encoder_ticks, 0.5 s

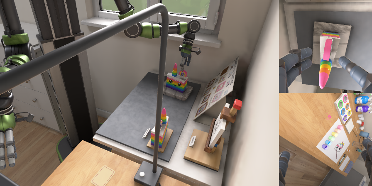R joints 17 6 101 -8 -106 -12, 565 -385 297, 62 -19 -76, 77 -1 64, 126, tips 0 -75 146, 12 74 147, -12 74 147. L joints 59 15 80 29 -112 64, 342 591 220, -6 10 -99, 44 -89 -12, 48, tips 0 33 146, 12 -32 147, -12 -32 147. Torso joints 823. Base. Camera 1114 -273 835, -67 45 -59, 56 83 0
2246,2120,3196,1957,847,1909,126,0,-75,146,12,74,147,-12,74,147,2723,2215,2957,2380,778,2774,48,0,33,146,12,-32,147,-12,-32,147,823,0,0,2048

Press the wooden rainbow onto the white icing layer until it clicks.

2245,2120,3196,1957,847,1910,126,0,-75,146,12,74,147,-12,74,147,2729,2120,3199,2388,791,2761,50,0,34,145,12,-33,147,-12,-32,147,823,0,0,2048
